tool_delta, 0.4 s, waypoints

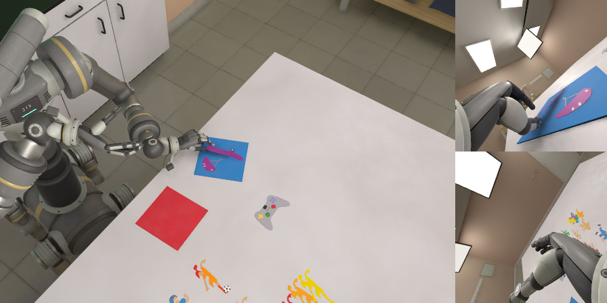R -213 850 666, 85 -11 51, 51 38 -77, 81, tips 13 -10 103, 18 89 104, 3 90 105, -11 90 102, -24 88 86. L -44 1372 990, 69 68 23, -65 73 -22, 8, tips 13 -25 104, 13 -54 105, 5 -37 63, -8 -34 55, -18 -33 49. Camera 1397, 2 82 58, 100 -2 0

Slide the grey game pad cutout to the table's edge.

R500500500 L500508487500500500499t500500500i500500500m500500500r500500500l501500501
